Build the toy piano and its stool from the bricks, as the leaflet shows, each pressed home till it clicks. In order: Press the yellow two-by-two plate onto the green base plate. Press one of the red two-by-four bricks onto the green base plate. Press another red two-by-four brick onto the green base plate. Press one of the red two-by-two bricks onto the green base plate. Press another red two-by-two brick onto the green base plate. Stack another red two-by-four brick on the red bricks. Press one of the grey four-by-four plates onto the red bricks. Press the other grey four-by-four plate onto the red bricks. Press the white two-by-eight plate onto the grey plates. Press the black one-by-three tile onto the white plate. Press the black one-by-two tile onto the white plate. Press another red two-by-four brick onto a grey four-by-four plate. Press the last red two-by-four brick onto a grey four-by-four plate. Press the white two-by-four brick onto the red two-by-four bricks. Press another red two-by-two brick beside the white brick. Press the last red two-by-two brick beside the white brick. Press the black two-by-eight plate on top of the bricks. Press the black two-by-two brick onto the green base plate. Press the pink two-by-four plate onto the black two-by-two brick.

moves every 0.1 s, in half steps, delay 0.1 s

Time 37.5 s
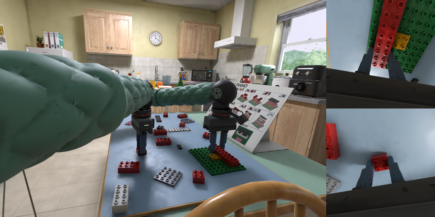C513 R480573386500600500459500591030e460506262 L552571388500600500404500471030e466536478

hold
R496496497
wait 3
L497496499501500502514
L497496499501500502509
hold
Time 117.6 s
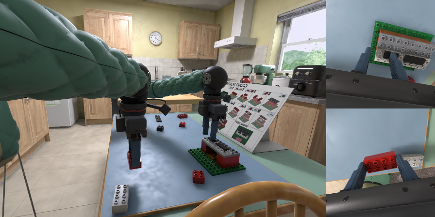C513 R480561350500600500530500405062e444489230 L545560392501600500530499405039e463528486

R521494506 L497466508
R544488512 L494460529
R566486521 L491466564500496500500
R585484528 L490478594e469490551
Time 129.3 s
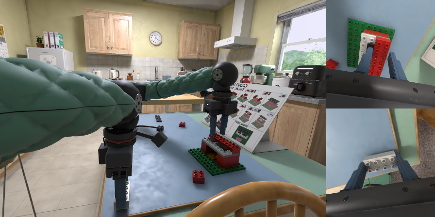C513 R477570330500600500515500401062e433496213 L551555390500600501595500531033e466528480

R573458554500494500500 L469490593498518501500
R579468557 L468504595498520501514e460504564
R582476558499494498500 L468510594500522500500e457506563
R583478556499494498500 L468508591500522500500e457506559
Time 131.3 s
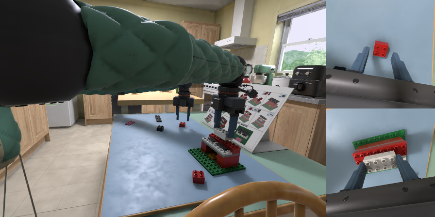C513 R553552380499600499531500405062e464494289 L529567465500600500596500472047e422527531

hold
R497498499
hold
hold
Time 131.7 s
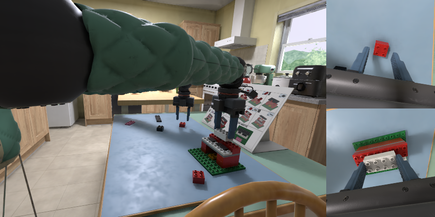C513 R553553380500600500531500405062e464495289 L529566465500600500596500472047e422527532

L498496496
L499496494
R498496496
hold
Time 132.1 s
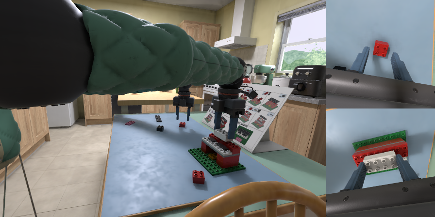C513 R553553380500600500531500405062e464495289 L529566465500600500596500472047e422527531

hold
hold
R500506500 L497506499e506496495
R504512503502498499500 L497518499e509504491
R504510503 L497524499e509512491
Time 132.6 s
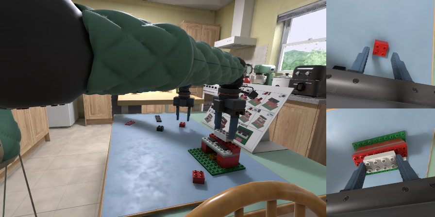C513 R554553380500600500531500405062e464495289 L529567465500600500596500472047e422527531

R504504498 L497528499e511518490
R499500498 L499516498e508510494
R496498500 L499506498500500500460e508506494
R495498498 L497500499500500500460e508506494
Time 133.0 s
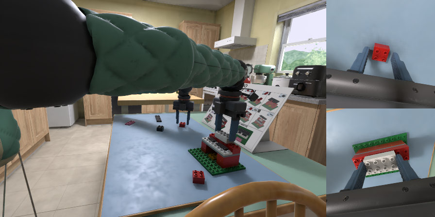C513 R555555381500600500532500405062e464495290 L529572465500600500596500472047e422527531

R496500495 L497496499500500500460e508506494
R496512495 L497496499500500500490e510506493
R496524497 L499494498500500500490e513512489
R496528497 L499494498500500500490e513510489
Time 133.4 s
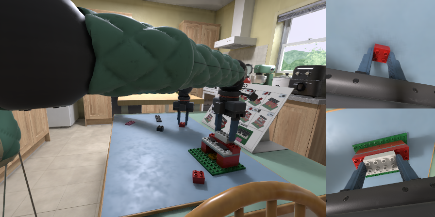C513 R554555381501600501532500405062e464495289 L529573465500600500596500472030e421527532

R496526497 Le508504494
R496514497
R496502497
R496498497
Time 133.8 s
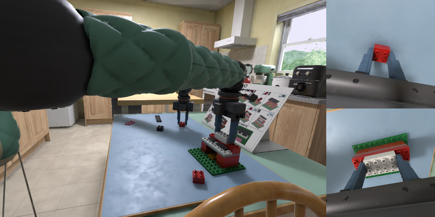C513 R554556381501600501532500405062e464496290 L529573465500600500596500472030e422527531

hold
hold
hold
hold
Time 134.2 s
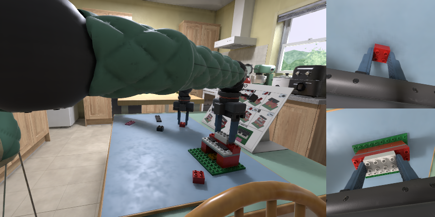C513 R554556381500600500532500405062e464496290 L529573465500600500596500472030e422527531

L496494497
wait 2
L497496499
hold
R496498497498500501514
R496498497498500501509
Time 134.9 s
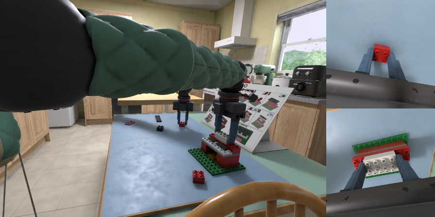C513 R554556381500600500532500405062e464496289 L529573465500600500596500472030e421527532

hold
hold
R497494499500500500500
R496486497
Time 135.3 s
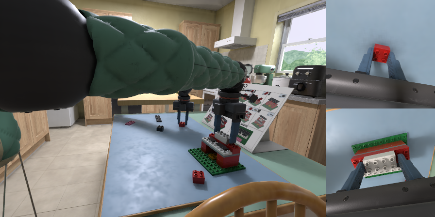C513 R554556381500600500532500405071e464496290 L529573465500600500596500472030e421527532

R496476495
R492470493
R488470490500502500500
R486474485500512500500
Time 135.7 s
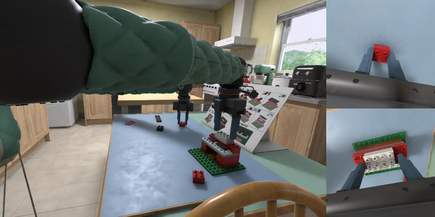C513 R554552380500600500531500405071e464494289 L529573465500600500596500472030e421527532

R482478482500524500500
R481484480500532500500
R480490476500536500476
R480496476500538500500
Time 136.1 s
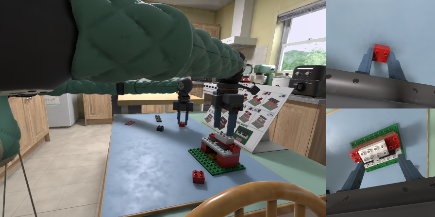C513 R551548377500600500514500401071e463491284 L529573465500600500596500472030e421527532

R477498476500540500500 L499494498
R478498477500540500500 L499480494
R478500477500540500500 L502466486500498500500
R477502476501538502500 L507456468500494500500
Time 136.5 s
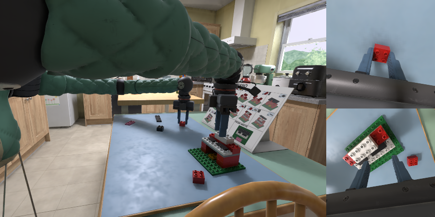C513 R546549372500600500486500401047e462489277 L529571464500600500596500472030e422527531

R479504475501538502500 L512456452500490500500
R480506476500538500500 L517462438502488499500
R480506476500538500500 L518468436500484500500
R478506477500540500500 L520474430500482500500
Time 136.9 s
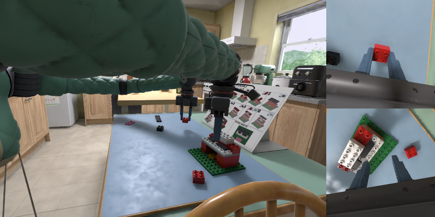C513 R543550368500600500460500408047e460489271 L532563455500600500598500479030e428526527

R478504477500540500500 L520476430500482500500
R478506477500540500500 L518478427500484500500
R480506476500538500500 L519478429500484500500e555502449
R480506476500538500500 L519480429499482498500e552498451
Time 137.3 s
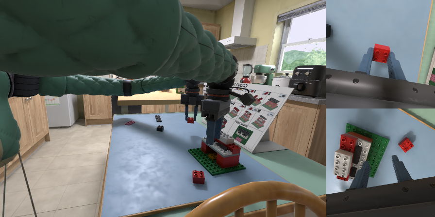C513 R539552363500600500435500424047e459488265 L536559440500600500600500491030e437527519

R478504477500538500500 L520480430501482497500
R478506477500540500500 L518480431500482500500
R481506478500538500500 L518480431500484500500
R481508478500538500500 L520478430500484500500
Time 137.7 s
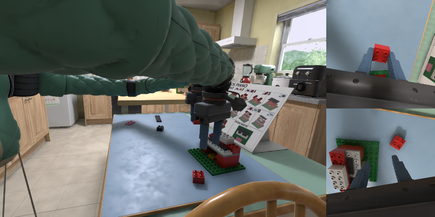C513 R535554359500600500417500444047e457487259 L540555426500600500600500504030e447526509

R479508479500538500500 L520478430499484498500
R480510476500540500500e497504488 L519478429499482498500
R481510478502538499500e497504490 L518480431500482500500
R481512480502538499500 L519482429500482500500
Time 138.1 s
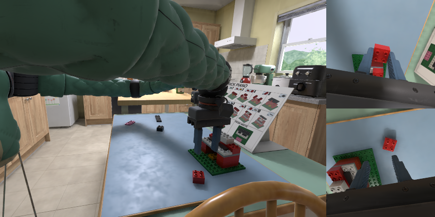C513 R531556355500600500405500469047e455486254 L545552412500600500599500516030e455526499

R481516480500538500500 L519484429502484499500e542498435
R483518484501540502500 L519490433502484499500e540494436
R484518485501538502500 L517498438500486500500
R485520487500534500500 L510508457499490498500
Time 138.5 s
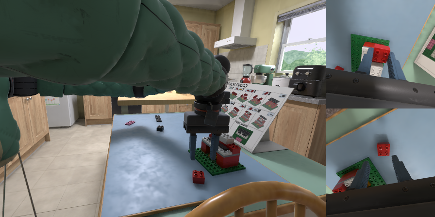C513 R528560351500600500400500497047e453485250 L549550398500600500596500528030e462524488

R488522488500526500500 L506512475
R492522493500516500500 L500508491
R496520495
R496510497
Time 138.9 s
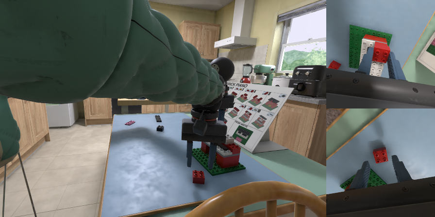C513 R526565350500600500401500513047e453487248 L550552394501600500595499531030e465525483

hold
hold
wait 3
L499498498
hold
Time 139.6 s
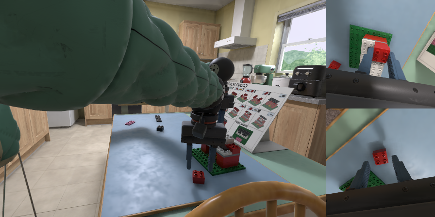C513 R526566349500600500401500513047e453487248 L550552394501600500595499531030e465526483

R498496501 L497498499
hold
hold
L499496498
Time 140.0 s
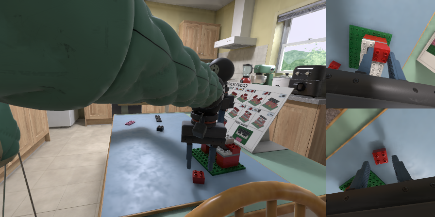C513 R526566350500600500401500513047e453487248 L550553394501600500595499531030e465526483

R498504496 L500502496
R498514496 L502510490
R497524499 L500512487
R497526499 L499504489
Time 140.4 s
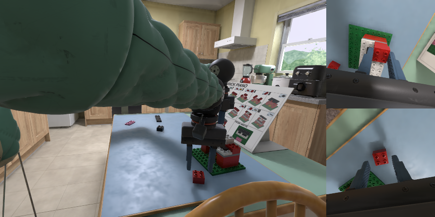C513 R526568349500600500401500513047e453488248 L551554393501600500595499531030e465526483

R497522499
R497512499 L500498500
R497504499500500500460
R497498499500500500460 L496498500
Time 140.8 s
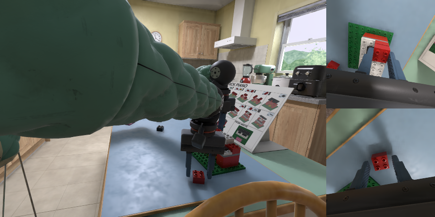C513 R526573350500600500401500513047e454491248 L551555392500600500595500531030e465527482

R499498498500500500460 L495504498
R497498499500500500470 L496512497
L496518497
L496516497
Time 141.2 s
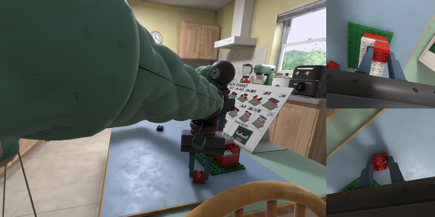C513 R526573350500600500401500513030e454491248 L551555392501600500595499531030e465527482

L497512499
L497504499
R499496498 L497498499
R499496498
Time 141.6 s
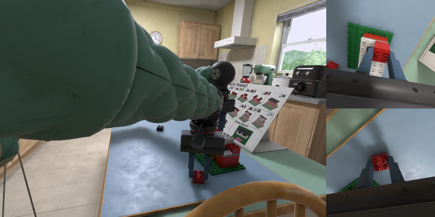C513 R526573350500600500401500513030e454491249 L551556392501600500595499531030e465527482

hold
L496498497
hold
L496498497501500502514
L496498497501500502509
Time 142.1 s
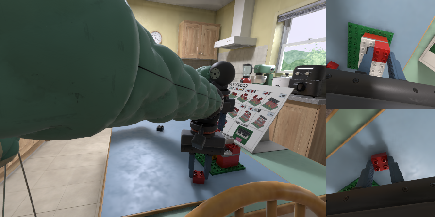C513 R526573350500600500401500513030e454491248 L551556392501600500595499531030e465527482

hold
hold
hold
hold
R499488498 L498488501
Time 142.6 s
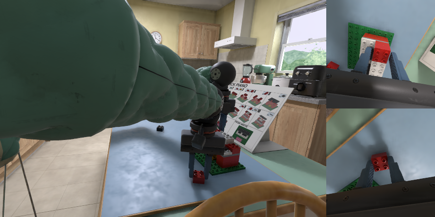C513 R526573350500600500401500513030e454491248 L551556392500600500595500531039e465527482

R500472500 L497472504
R506450504499498498500 L485458520
R517432512500492500500 L469452546e484482532
R532428520500486500500 L454464575500502500500
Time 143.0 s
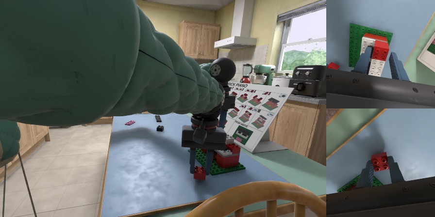C513 R527568350500600500401500512030e453488249 L550551394500600500595500531039e465526483

R548434530500478500500 L449484592500504500500
R559448536500474500500 L444506596500506500500
R565462537500472500500 L445514593
R569472538501472497500 L443516594500504500500
